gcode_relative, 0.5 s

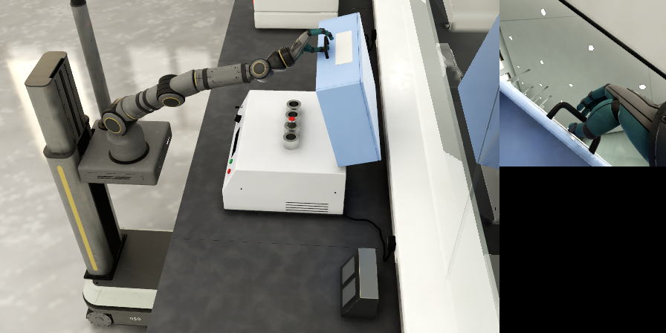R 766 2 535, 95 24 -20, 20 5 98, 25, tips 13 20 105, 18 58 105, 3 58 106. Camera 750 -1607 1489, -11 73 -67, 99 11 -5

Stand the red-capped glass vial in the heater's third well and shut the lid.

G91 G1 X0.7 Y0.7 Z-0.9 A0.0 B0.0 C0.0 S5.6
M100 (thumb) 0.2 6.7 0.1
M100 (index) 0.0 -7.2 0.1
M100 (middle) 0.0 -8.5 0.1
